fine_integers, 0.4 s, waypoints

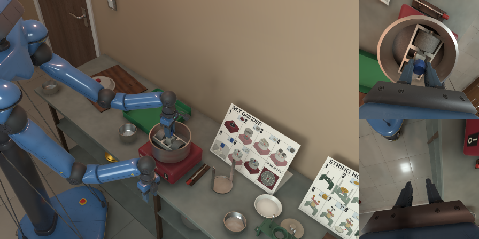R 568 -268 918, 0 0 -100, 73 68 0, 36. L 669 44 1005, 1 0 -100, -52 -85 0, 31. Base. Camera 656 -1190 2278, 4 72 -69, 100 -5 0
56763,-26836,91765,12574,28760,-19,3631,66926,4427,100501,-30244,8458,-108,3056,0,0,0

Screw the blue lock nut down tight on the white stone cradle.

56748,-26783,91782,12574,28759,-20,3631,66926,4427,99501,-30245,8461,-102,27,94,-41,0
